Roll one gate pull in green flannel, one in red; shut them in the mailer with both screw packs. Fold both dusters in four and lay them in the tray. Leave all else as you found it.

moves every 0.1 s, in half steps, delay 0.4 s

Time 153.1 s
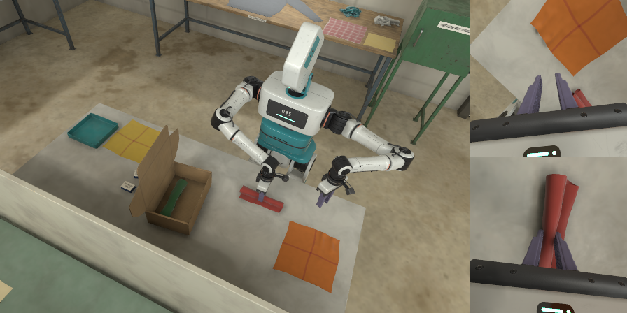C549 R555830471500600500459501409024e499740516 L617792442500600499419500442030e688735465

R500470500500504500500
R499448498500506500500
R496432498498508501500
R495430496498508501500
R492434496500510500500
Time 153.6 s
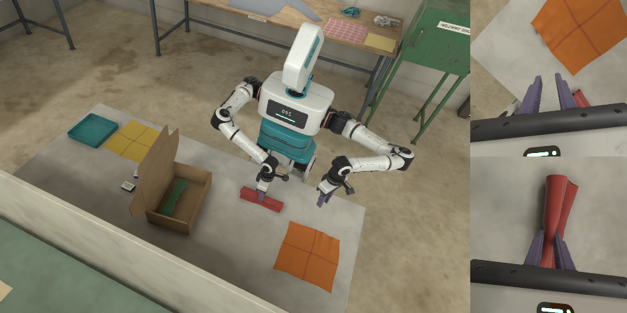C549 R555827471500600501458501409021e499739516 L617792442500600500419500442030e688735465

R492444496500514500500
R491454494500520500500
R487460492500526500500
R482466489500530500500
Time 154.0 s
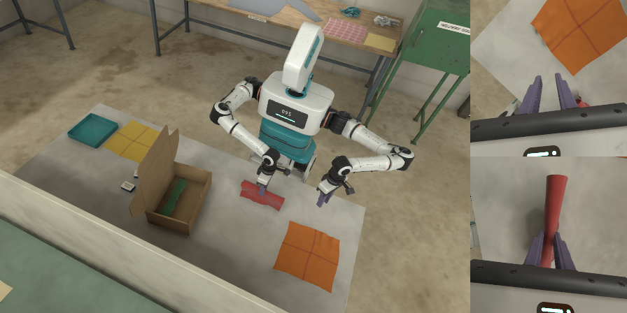C549 R554813470500600500452500412021e498732518 L617792442500600500419500442030e688735465

R478470487500530500500
R476470485500530500500
R475472484500530500500
R471474482498530501500
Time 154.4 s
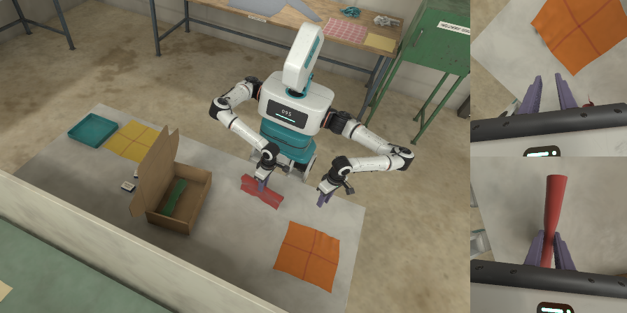C549 R552805469500600500439500421021e497728519 L617792442500600500419500442030e688735465

R468478481500530500500
R466478481500530500500e496488505
R463480481501530502500e498486507
R461480482500530503500e498490504
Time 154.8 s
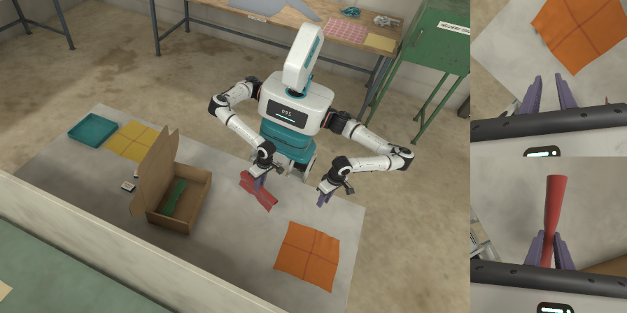C549 R546800466500600500423500437021e496725521 L617792442500600500419500442030e688735465

R462482483500530500500e495492506
R461482485500530500500
R455484484498530501500
R451484485498530501500
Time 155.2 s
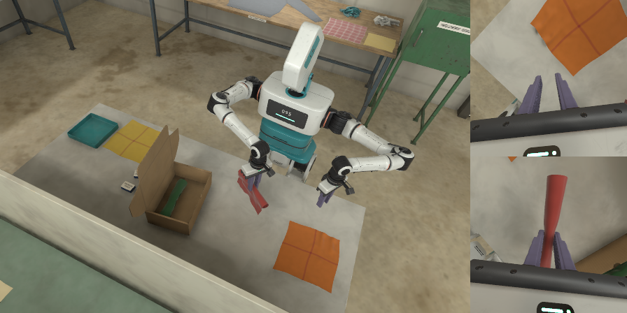C549 R539796461500600500410500456021e495723522 L617792442500600499419500442030e688735465

R445484487500530500500
R440484487500530500500
R436486488500530500500
R434486489500530500500
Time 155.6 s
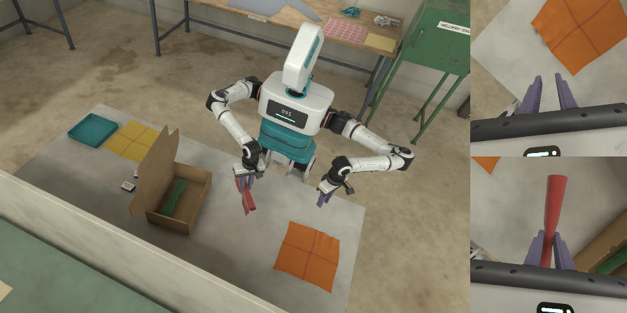C549 R529792458500600500403500478021e494722523 L617792442500600500419500442030e688735465

R436488488500528500500
R439490489498526501500
R451492492498520501500
R466494495500514500500
